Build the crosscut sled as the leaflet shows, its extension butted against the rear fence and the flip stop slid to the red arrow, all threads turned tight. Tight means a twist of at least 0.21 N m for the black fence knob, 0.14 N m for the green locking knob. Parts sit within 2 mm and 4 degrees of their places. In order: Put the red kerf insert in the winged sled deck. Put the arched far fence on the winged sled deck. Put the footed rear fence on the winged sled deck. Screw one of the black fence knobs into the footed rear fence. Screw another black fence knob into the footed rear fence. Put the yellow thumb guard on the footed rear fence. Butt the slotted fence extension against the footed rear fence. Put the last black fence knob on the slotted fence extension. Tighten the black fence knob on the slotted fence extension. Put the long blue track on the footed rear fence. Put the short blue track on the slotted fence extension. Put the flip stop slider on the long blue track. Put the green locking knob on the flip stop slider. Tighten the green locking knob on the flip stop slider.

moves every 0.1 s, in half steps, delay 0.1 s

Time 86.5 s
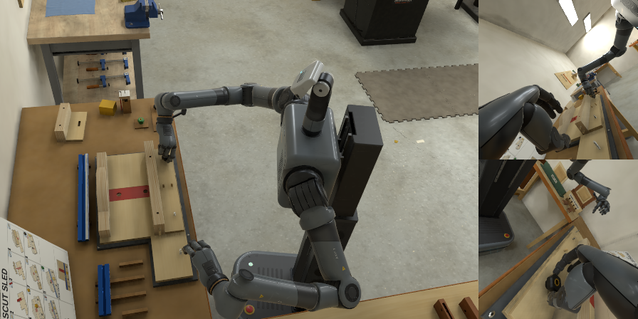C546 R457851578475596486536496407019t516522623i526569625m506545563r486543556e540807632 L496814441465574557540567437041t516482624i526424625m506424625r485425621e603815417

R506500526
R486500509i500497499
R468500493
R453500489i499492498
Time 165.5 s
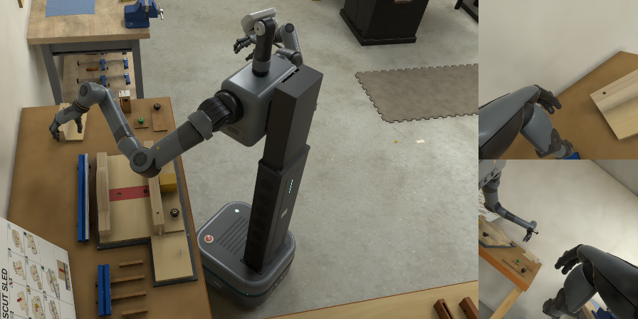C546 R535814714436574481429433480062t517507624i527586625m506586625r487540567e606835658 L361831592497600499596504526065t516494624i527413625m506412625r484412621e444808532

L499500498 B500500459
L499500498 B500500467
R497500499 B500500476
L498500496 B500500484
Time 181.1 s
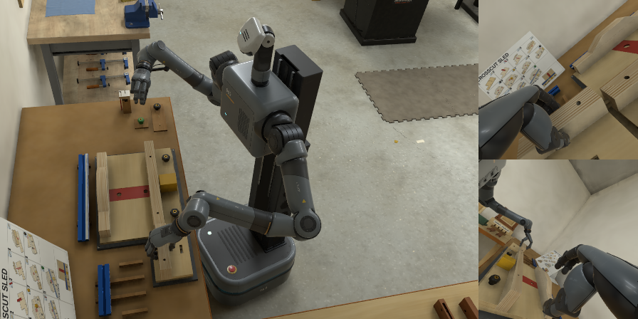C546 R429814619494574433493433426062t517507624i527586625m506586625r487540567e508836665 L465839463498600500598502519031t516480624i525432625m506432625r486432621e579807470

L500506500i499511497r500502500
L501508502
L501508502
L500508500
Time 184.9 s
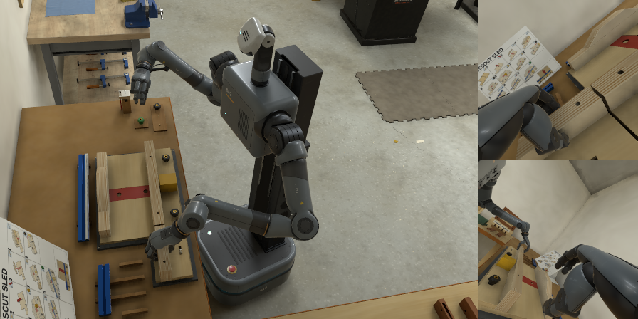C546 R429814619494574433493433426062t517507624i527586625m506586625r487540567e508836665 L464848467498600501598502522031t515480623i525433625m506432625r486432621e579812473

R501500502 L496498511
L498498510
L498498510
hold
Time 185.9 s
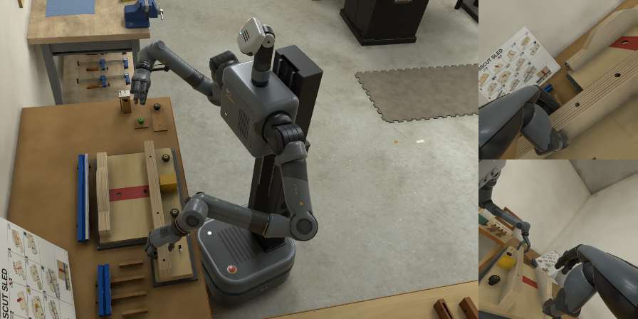C546 R429814619494574433493433426062t517507624i527586625m506586625r487540567e508836665 L464847468498600500598502522033t513482623i525432624m506431625r485431621e578813473

Lt501502500i500498500m500497500r500497500
Lt501504500i501493500m500493500r499494500
R499500498 L501498497t502504500i501493500m500493500r499493500
L501482497t502501500
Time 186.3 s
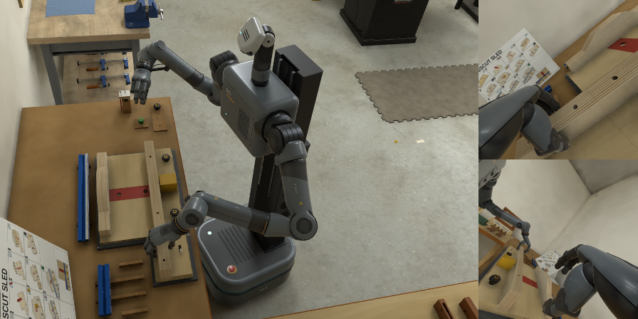C546 R429814620494574433493433426062t517507624i527586625m506586625r487540567e508836665 L464847469498600501598502522040t514484623i526429625m506428625r485427621e578813473

L502466499t502498500
L502460499i500499500
L500462500
L498476501
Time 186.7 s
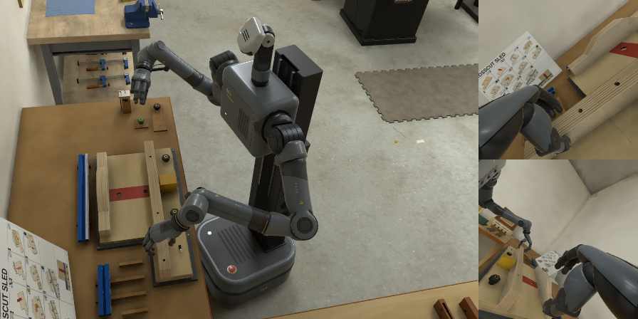C546 R429814619494574433493433426062t517507624i527586625m506586625r487540567e508836665 L464841469498600501598502522045t516485623i526423625m506423625r485422621e578811472

hold
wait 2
R501500502 L500500500
Ri500501500
Rt500495500i501506500m500490498
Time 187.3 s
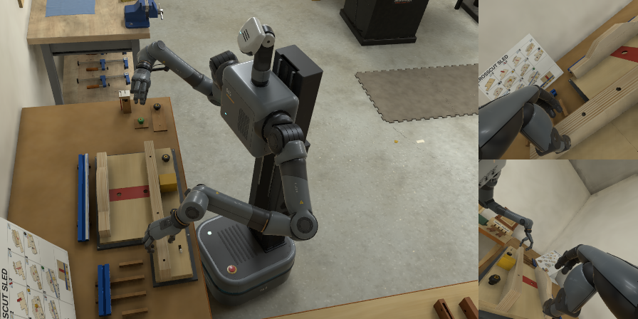C546 R429814619494574433493433426062t517507624i527586625m506586625r487540567e508836665 L464838469498600501598502522044t516484623i526423625m506423625r485422621e577810471

Rt500488500i501513500m500468480
Rt500483499i502516499m500461462
Rt500485498i501513498m500472459
Rm500489474
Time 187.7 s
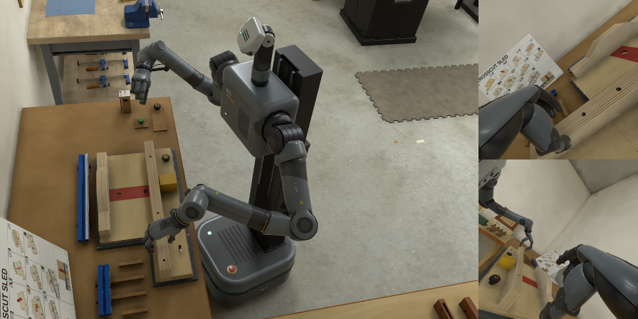C546 R429814620494574433493433426066t517493623i529601625m506549596r487540567e508836665 L464838469498600501598502522044t516484623i526423625m506423625r485422621e577810471

hold
Rm500499494
hold
hold
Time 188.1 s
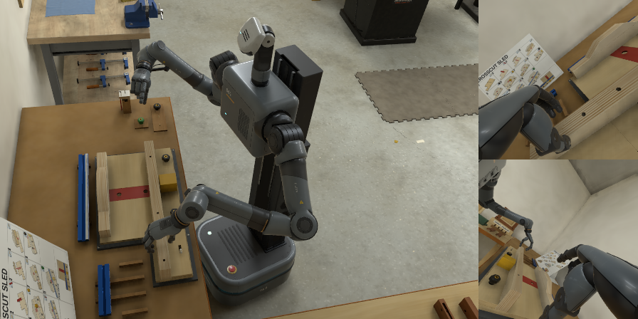C546 R429814620494574433493433426070t517488622i529605623m506544577r487540567e508836665 L464838469498600501598502522044t516484623i526423625m506423625r485422621e577810471

R504504518506498499500t500509502i499492502 L518496500499508507500
R506512541513494498500t500515502i499486502m500500499 L538490502497518517500
R511522564522490500500t500516501i499485501 L553482504496526529500
R514532580531486501500t500512500i499489500e507446574 L559476503498532537500
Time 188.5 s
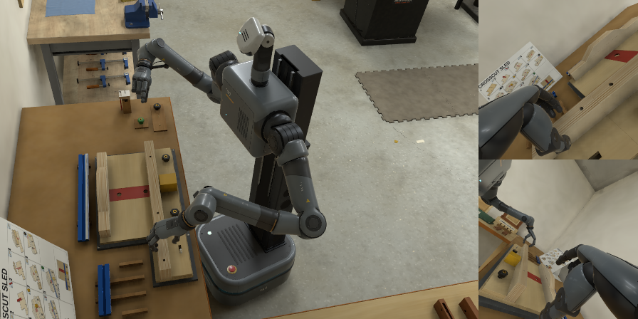C546 R430816624496577437494437423059t517495624i528598625m506543575r487540567e508834668 L467837469492600500598508515045t516484623i526423625m506423625r485422621e584809473

R515544592540482501500t500510500i499490500e519410609 L561476502498536538500
R515554597547480502500i499490500e521396603 L559474498500536538500e584478546
R513560591548480504500t500506500i500496500e516402579 L557472495505536538500e558518561
R511562583546480504500i500496500e514414557 L561470493507536539500e533552569
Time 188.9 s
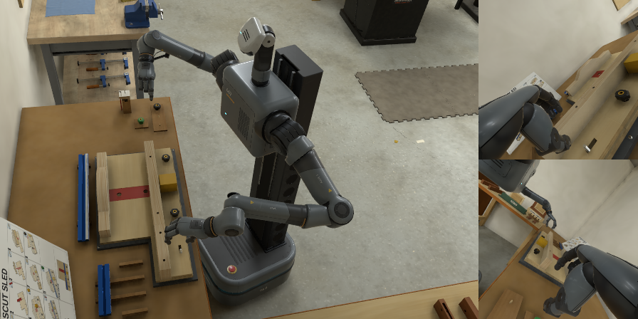C546 R434826645502592462505462408037t517509624i527583625m506544575r487540567e511818687 L480831469465593504593536490045t517484623i526423625m506423625r485422621e606804482

R511558570540482505500e513432540 L565466493512536539500e512562567
R509552556534486506500t500502500e510458522 L573460494513536536500
R507546537522492505500t500504500i499494499m500500499r500500499e508484507 L579452498510526526500
R504536522512496503500t500499500i500500499m500501500r500500501 L580452501506514513500
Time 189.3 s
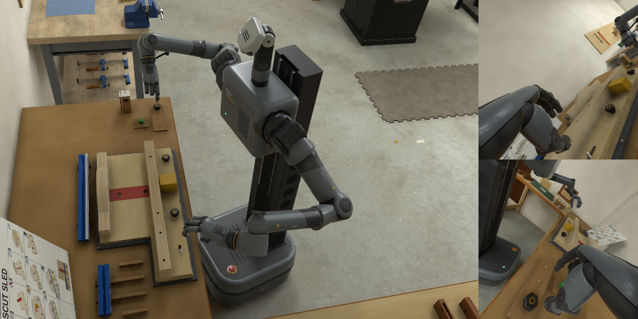C546 R437839662502600491519491402032t517513624i526579625m506544575r487540567e514803696 L494823468443579522573561471045t517484623i526423625m506423625r485422621e610815496

R503520510t500499500i500501500r500500501 L572460503504508505500
Rt500499500m500500501 L561470502503504501500
L545486501
Rr500500499 L531500501
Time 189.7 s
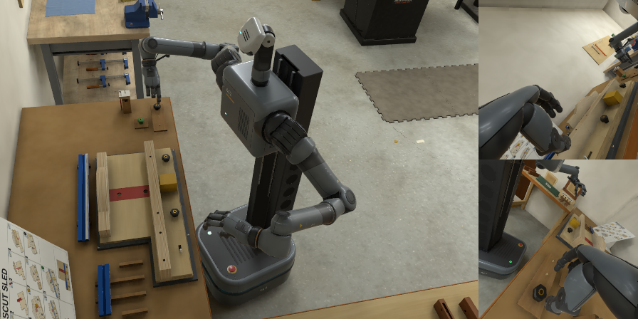C546 R437844665501600496521496402032t517513624i526579625m506544575r487540567e515803696 L511814469439574528567567468045t517484623i526423625m506423625r485422621e615816504

R500500500 L515504499
L504502500
hold
hold
hold
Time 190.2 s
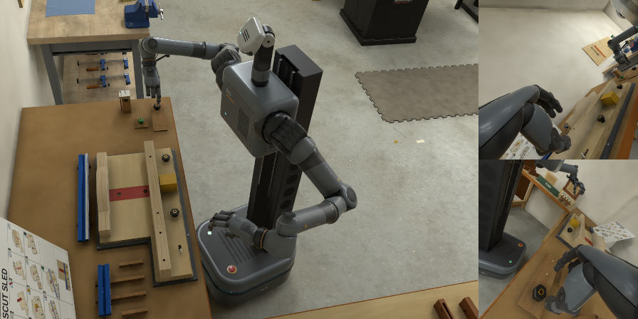C546 R437844665501600497521497402032t517513624i526579625m506544575r487540566e515803696 L514814469439574528567567468045t517484623i526423625m506423625r485422621e617816506

R501518502500488500500
R500538504500478500500
R498548505500480500500
R500548504502484499500
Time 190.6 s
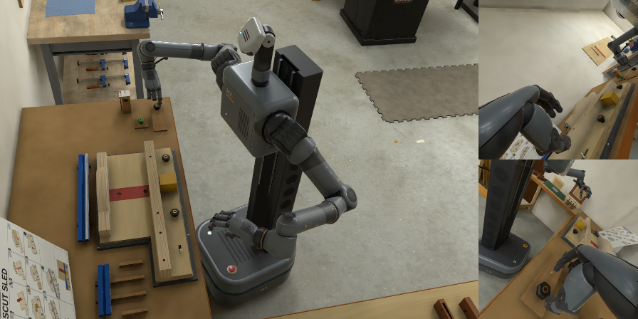C546 R437850665501600496531496405032t517513624i526579625m506544575r487540566e513803696 L514814469440574529567567468045t517484623i526423625m506423625r485422621e617816506

R501540502
R500530500
R500516500
hold
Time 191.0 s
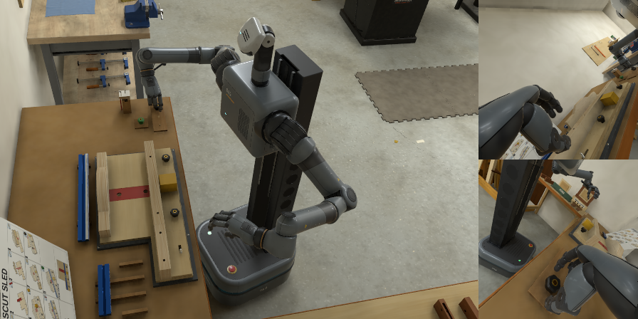C546 R437858666502600497536497407032t517513624i526579625m506544575r487540566e511805695 L514814469440574529567567468045t517484623i526423625m506423625r485422621e617816506

R500500500
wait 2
Rt500506500i500494500
Rt500511500i499489500
Rt500512500i499488500
Rt500511500i500494500
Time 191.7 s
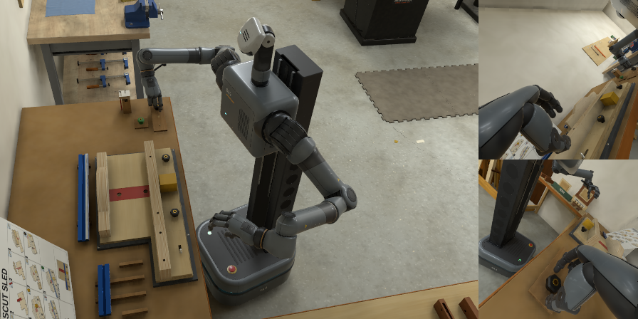C546 R437858666502600497536497407027t517516624i526576625m506544575r487540566e511805695 L514814469440574529567567468045t517484623i526423625m506423625r485422621e617816506

Rt500504500i500494500
Rt501509498i499488497m500500498r500500499
Rt502520493i498476491m500500497r500500497
Rt503526490i498473488
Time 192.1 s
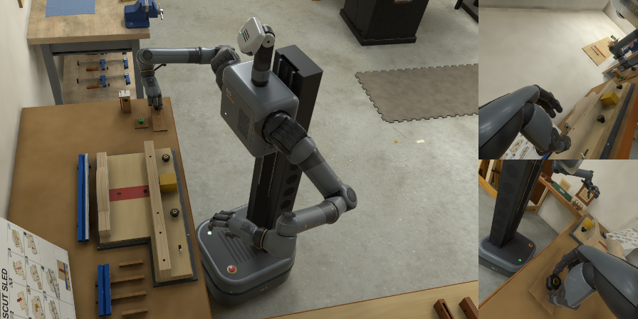C546 R437858666502600497536497407015t516524624i525568626m506544575r487540566e511805695 L514814469440574529567567468045t517484623i526423625m506423625r485422621e617816506

Rt504524492i498477490m500500497r500500497
Rt506527492i498475491m500500497r500500497
Rt508529491i498473489m500500497r500500497
Rm500500497r500500497
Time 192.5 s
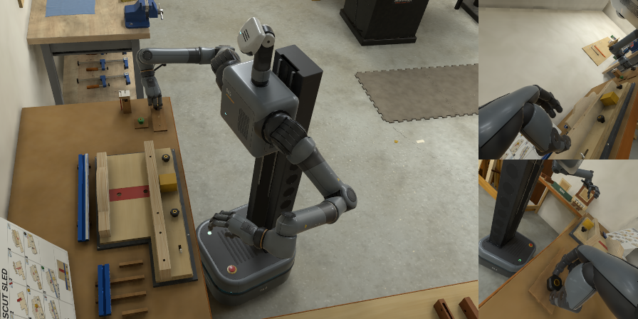C546 R437858666502600497536497407014t513524623i525565624m506544571r487540562e511805695 L514814469440574529567567468045t517484623i526423625m506423625r485422621e617816506

Rt507526492i498475490m500500497r500500497
R499490498t507523494i498478492m500500497
R500472496t507522494i498479492m500500497r500501498
R498460477t506521495i498480493m500500497
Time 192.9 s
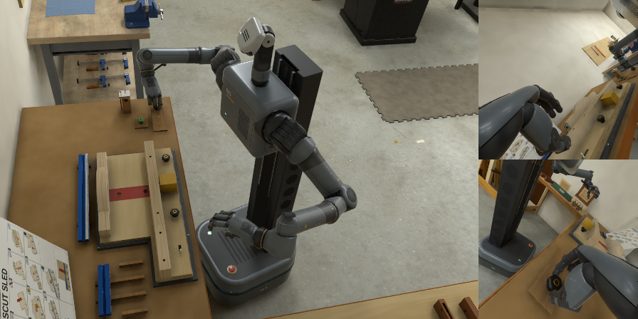C546 R437857666502600497536497407014t514525623i525565625m506544567r487540559e511805695 L514814469440574529567567468045t517484623i526423625m506423625r485422621e617816506

R493460444t506520495i499481494r500501499
R485462414t505520495m500501498r500501499
R483464395t505519495i498482494r500501499e459498497
R483464386r500501499
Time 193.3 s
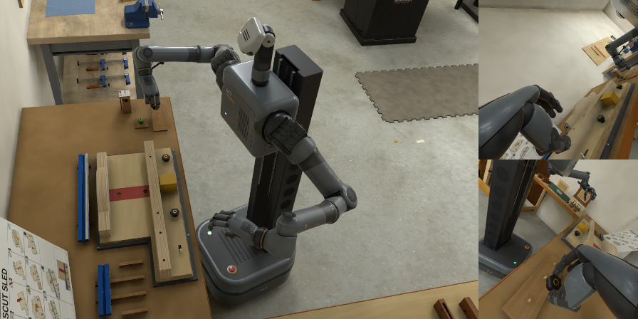C546 R435849654502600497536497407014t516524623i525566625m506544564r487541557e507804695 L514814469440574529567567468045t517484623i526423625m506423625r485422621e617816506

R487466384498500501500t504518496i498482494
R490468383
R492468382
R494470381
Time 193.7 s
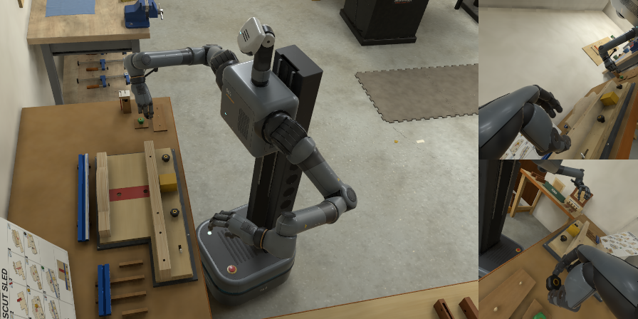C546 R432841629501600498536497407015t516524624i525566625m506545563r486542556e495804693 L514814469440574529567567468045t517484623i526423625m506423625r485422621e617816506

R497472382
R499472383
R503472381
R507474381
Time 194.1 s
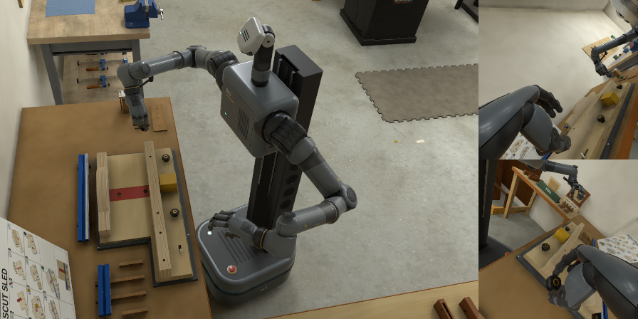C546 R431835603502600498536498407015t516524624i525566625m506545563r486542556e478803687 L514814469440574529567567468045t517484623i526423625m506423625r485422621e617816506

R510476382
R516476380t505517496i499483494
R521476381496502500500
R524478382
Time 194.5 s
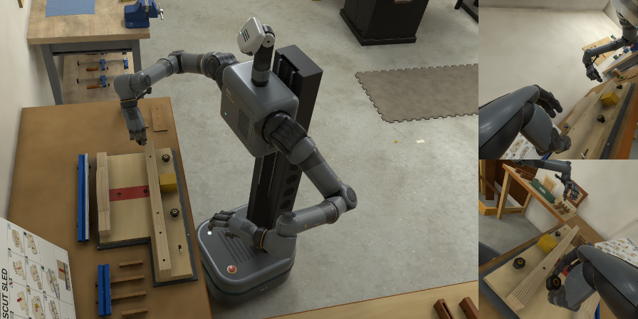C546 R432830580501600498536498407015t516524624i525566625m506545563r486542556e461804674 L514814469440574529567567468045t517484623i526423625m506423625r485422621e617816506

R528480382t504519495i498482494
R532482382
R537484383t503520494i498481493
R542486384
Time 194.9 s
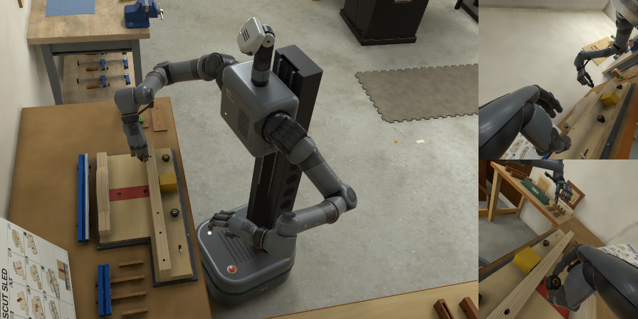C546 R438825554502600497536497407015t517524624i525566625m506545563r486542556e449806655 L514814469440574529567567468045t517484623i526423625m506423625r485422621e617816506

R545488385t504520495
R548490388t504521494i498480493
R554492390t505522494i498479493
R556496391
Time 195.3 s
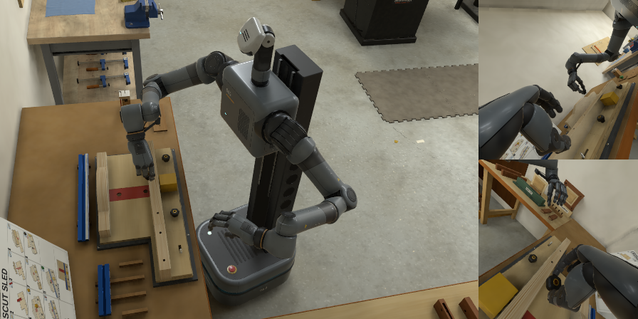C546 R448822525501600497536497407015t516524623i525566625m506545563r486542556e443806632 L514814469440574529567567468045t517484623i526423625m506423625r485422621e617816506

R561500391
R564504394t504521495
R565510396t504520495i498480493
R566518397t504519495i498481493
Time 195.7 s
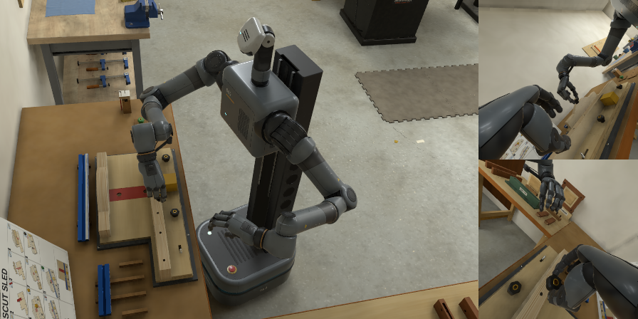C546 R461822502501600498536497407015t516524623i525566625m506545563r486542556e444804609 L514814469440574529567567468045t517484623i526423625m506423625r485422621e617816506

R568526401
R564536412t505518496i499482494e532480427
R553546426e531484443
R537552447e532502460
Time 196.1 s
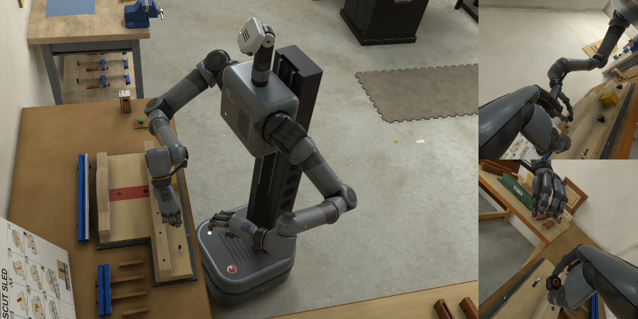C546 R476828480501600498536498407015t516524624i525566625m506545563r486542556e451800590 L514814469440574529567567468045t517484623i526423625m506423625r485422621e617816506

R525554468e526512476
R514546482
R505536491
R503524496
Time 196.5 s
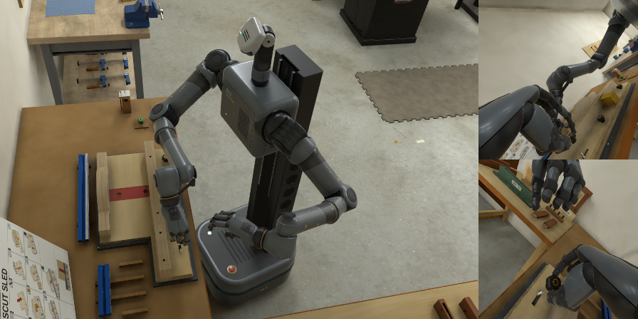C546 R481838472501600497536497407015t517523624i525566625m506545563r486542556e456801583 L514814469440574529567567468045t517484623i526423625m506423625r485422621e617816506

hold
hold
hold
hold
hold
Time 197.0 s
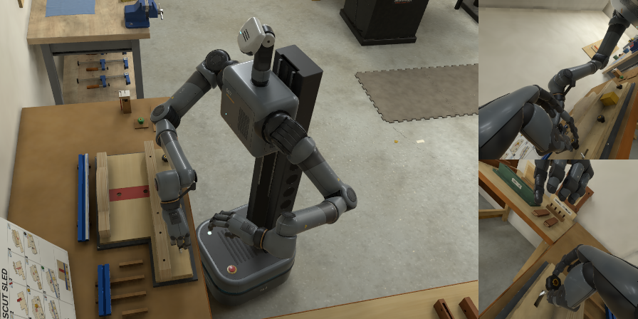C546 R482841472501600497536497407015t517523624i525566625m506545563r486542556e457803583 L514814469440574529567567468045t517484623i526423625m506423625r485422621e617816506

Rt503519495i499483494e491488500
Re476464500
R500498500e470446501
Re472438498
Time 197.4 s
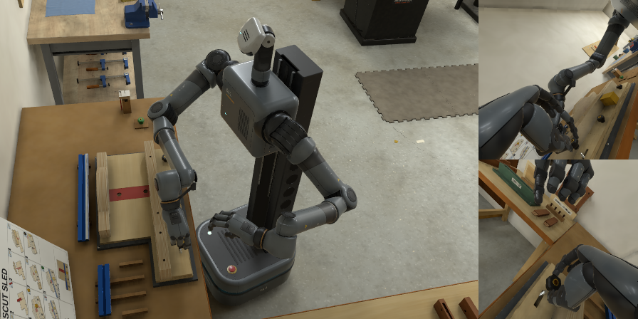C546 R482841471500600497536497407015t517524624i525566625m506545563r486542556e455799583 L514814469440574529567567468045t517484623i526423625m506423625r485422621e617816506

Rt503520495i498482494e476434496
Re484446494
hold
R500498500499500498500
